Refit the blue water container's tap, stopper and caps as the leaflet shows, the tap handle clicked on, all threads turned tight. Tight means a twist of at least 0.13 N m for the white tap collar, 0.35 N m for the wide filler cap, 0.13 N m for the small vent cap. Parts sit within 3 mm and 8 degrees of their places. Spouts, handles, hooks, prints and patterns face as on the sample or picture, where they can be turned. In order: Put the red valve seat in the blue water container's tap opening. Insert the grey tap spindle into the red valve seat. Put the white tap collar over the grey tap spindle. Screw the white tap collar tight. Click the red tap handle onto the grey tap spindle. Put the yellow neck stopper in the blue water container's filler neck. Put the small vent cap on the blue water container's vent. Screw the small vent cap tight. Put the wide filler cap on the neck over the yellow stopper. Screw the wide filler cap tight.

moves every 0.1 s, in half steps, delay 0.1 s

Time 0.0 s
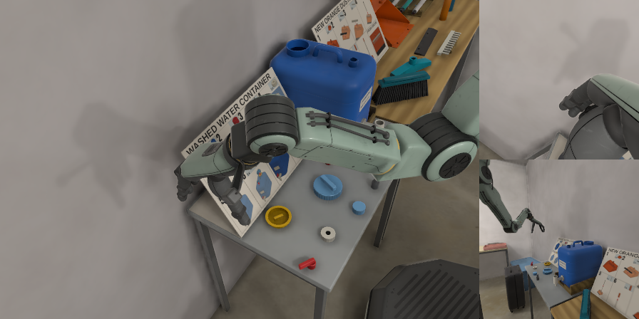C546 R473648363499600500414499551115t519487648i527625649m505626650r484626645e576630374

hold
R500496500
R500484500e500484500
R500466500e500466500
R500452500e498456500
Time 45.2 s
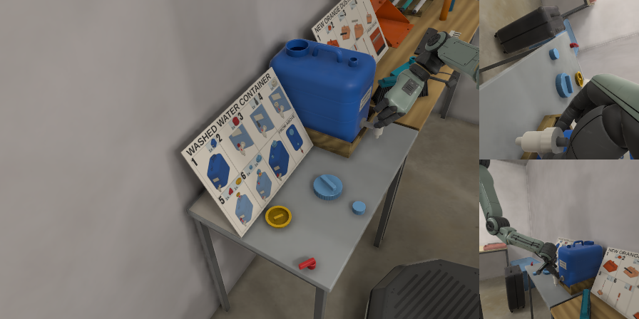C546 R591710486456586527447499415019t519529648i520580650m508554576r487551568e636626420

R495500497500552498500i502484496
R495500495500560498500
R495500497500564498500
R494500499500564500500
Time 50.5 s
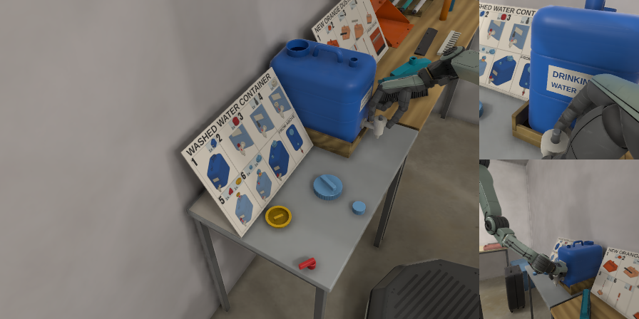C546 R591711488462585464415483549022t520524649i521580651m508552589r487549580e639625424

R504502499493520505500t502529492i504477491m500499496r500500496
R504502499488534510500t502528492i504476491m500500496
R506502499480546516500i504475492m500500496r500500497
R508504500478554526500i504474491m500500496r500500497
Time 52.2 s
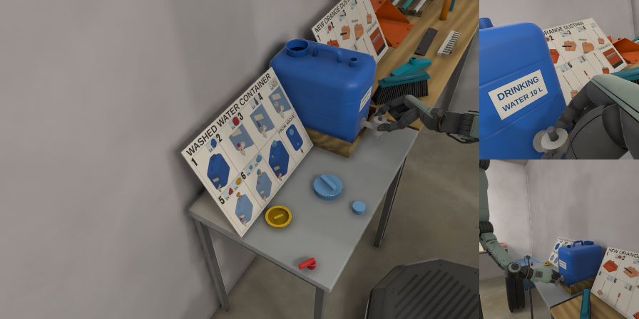C546 R592712487419557516508483598019t520528648i521580650m508554575r487552567e638630385

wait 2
R500496500t501516497i502484496
Rt500503500i500497500
R500498500t500499500i500501500
hold
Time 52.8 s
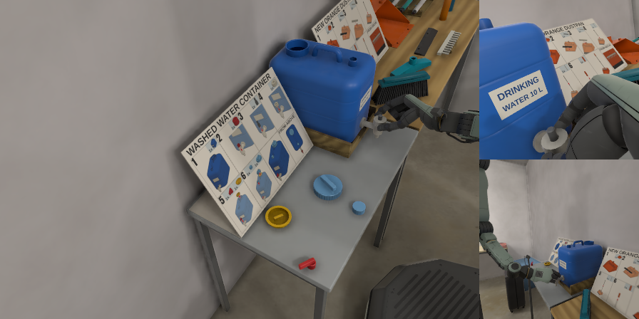C546 R592711487419557516508483598021t520528649i521581650m508554575r487552567e638630385

Rt500500499i500500499
Rt501500500i500501500
Rt501497500i500504500
Rt500494500i499509500m500499506r500498505
Rt499495500i499507500m500497509r500496508
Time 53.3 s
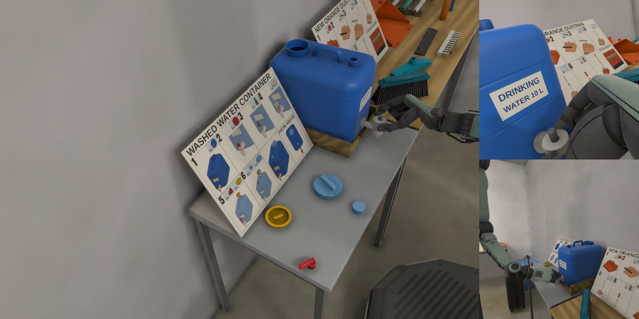C546 R592711487419557516508483598024t521525648i521584650m508554575r487552567e638630385

Rt499498500i499503500m500498509r500497509
R500500500500496500500t499501500m499500507r500499507
R500500502500488500500m499501505
R499500506500474500500r500500503
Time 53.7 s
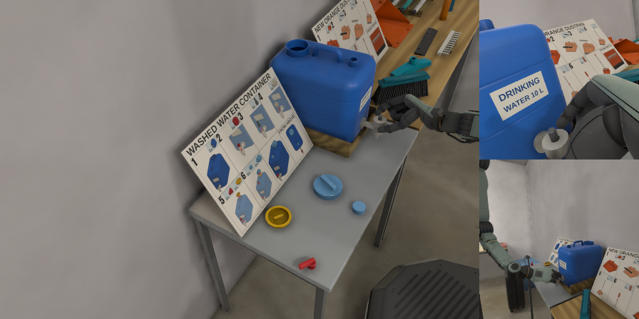C546 R592711487419557515506483598030t520521648i520590650m508552587r487548578e638630387

R500500508501456496500m500500502
R500498512502444490500
R498498510504440482500
R496496507507438475500
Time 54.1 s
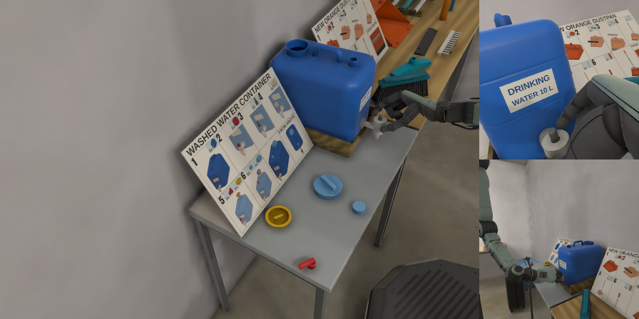C546 R591711487420559493478482596030t519522648i520590650m508552589r487548580e639630400

R495494505514440470500
R493492505520444472500
R491494502522444474500
R491494502521450480500t500502500i500496499
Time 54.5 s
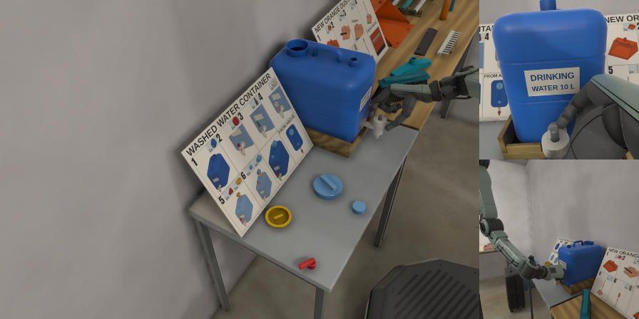C546 R591711488443576469436482574030t519522648i520590650m508552589r487548580e640627416

R493496503515462487500t500505500i500494500
R498498502509476494500
Rt500504500i500496500
Rt500499500i501494500
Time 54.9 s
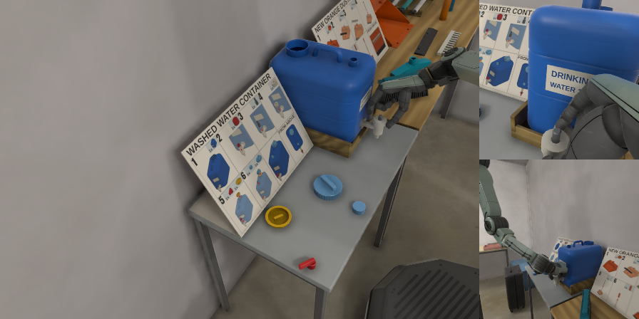C546 R591711488462585464415483550024t520526648i520585650m508552589r487548580e639625423

R498500498500500500500
R500500500498504500500i500495500
R502502498495512503500t500508499i500493498r500500499
R504502499490526508500t501518497i502485496m500500497r500500497
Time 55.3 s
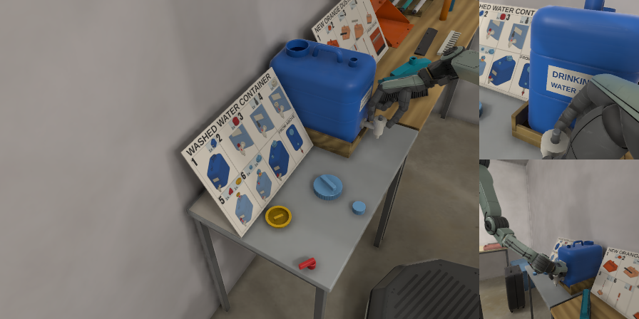C546 R591710488462585464415483550023t519525649i521581650m508552589r487548580e639625423

R506502499483542515500t502526494i504477492m500500496r500500496
R507504497479550520500i504477492r500500496
R507506497478554526500t502526494i504475492m500500496r500500497
R507506495479556530500t502526493m500500496r500500497
